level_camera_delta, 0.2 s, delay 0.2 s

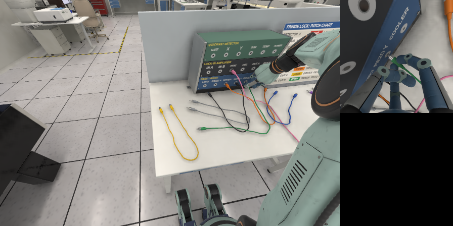R 427 361 524, -9 87 49, 17 50 -85, 17, tips 0 29 108, 11 3 144, -9 0 142. Base. Head -9 49. Camera 1276, 0 75 66, 100 0 0

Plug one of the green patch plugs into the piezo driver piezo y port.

R499501502500500500496t500500501i483494489m518497489 E499500
